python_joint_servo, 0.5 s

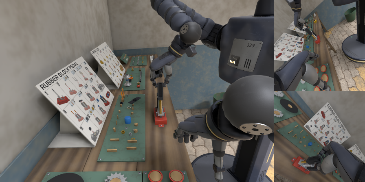R joints 126 16 -114 119 85 -88 113, 450 -71 185, -6 -17 -98, 94 -34 0, 9, tips 17 30 124, 16 62 125, 7 45 63, -10 43 56, -22 42 51. L joints 52 48 -29 92 99 -102 -59, 496 265 140, 1 0 -100, 11 99 0, 96, tips 15 12 123, 21 -106 124, 4 -106 125, -13 -107 122, -28 -104 102. Torso joints 642. Base. Camera 708 494 447, -24 -87 -42, -95 30 -7
right.servo_j([2.191, 0.286, -1.984, 2.073, 1.486, -1.539, 1.976])
right.gripper.move(0.009)
right.move_thumb(0.017, 0.030, 0.124)
right.move_index(0.016, 0.062, 0.125)
right.move_middle(0.007, 0.045, 0.063)
right.move_ring(-0.010, 0.043, 0.056)
right.move_little(-0.022, 0.042, 0.051)
left.servo_j([0.908, 0.837, -0.514, 1.612, 1.728, -1.786, -1.035])
left.gripper.move(0.096)
left.move_thumb(0.015, 0.012, 0.123)
left.move_index(0.021, -0.106, 0.124)
left.move_middle(0.004, -0.106, 0.125)
left.move_ring(-0.013, -0.107, 0.122)
left.move_little(-0.028, -0.104, 0.102)
torso.move(0.642)
base.move(0.000, 0.000, 0.000)

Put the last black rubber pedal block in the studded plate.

right.servo_j([2.180, 0.282, -1.991, 2.080, 1.473, -1.535, 1.991])
right.gripper.move(0.000)
right.move_thumb(0.017, 0.040, 0.121)
right.move_index(0.017, 0.052, 0.122)
right.move_ring(-0.010, 0.042, 0.056)
right.move_little(-0.021, 0.041, 0.051)
left.servo_j([0.908, 0.837, -0.515, 1.611, 1.728, -1.786, -1.035])
